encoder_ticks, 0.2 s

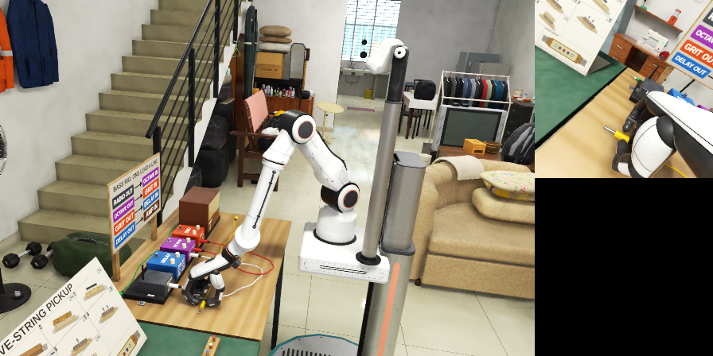R joints -40 34 128 -144 26 168, 495 329 2, 0 16 -99, 100 7 1, 8, tips 24 45 155, 25 88 157, 9 62 105, -14 57 94, -30 55 85. Torso joints 570. Base. Camera 131 1516 910, 13 -94 -33, -98 -16 6
1590,2432,3500,404,2348,3959,8,24,45,155,25,88,157,9,62,105,-14,57,94,-30,55,85,570,0,0,2048

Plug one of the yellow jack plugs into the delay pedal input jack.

1590,2447,3497,375,2360,3986,3,24,48,155,26,82,156,9,62,105,-14,57,94,-30,55,85,570,0,0,2048
